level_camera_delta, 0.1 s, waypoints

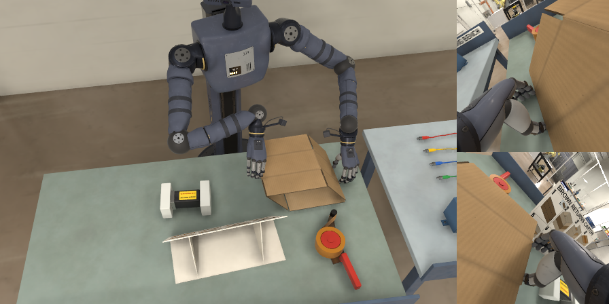R 59 1339 968, -14 99 -8, 10 -6 -99, 62, tips 11 10 124, 19 87 125, 4 87 125, -12 88 121, -28 90 109. L 411 1476 1027, -21 98 -4, -24 -1 97, 65, tips 16 -6 125, 22 -87 126, 4 -87 125, -12 -88 122, -27 -89 109. Base. Camera 2273, -3 79 62, 100 4 0

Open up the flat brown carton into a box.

R504482506491498516501t504500500i502499500m500499500r500500501l501500500 L460500500497501519487t500490500i499503500m500502500r500500500l500500500 B500500500
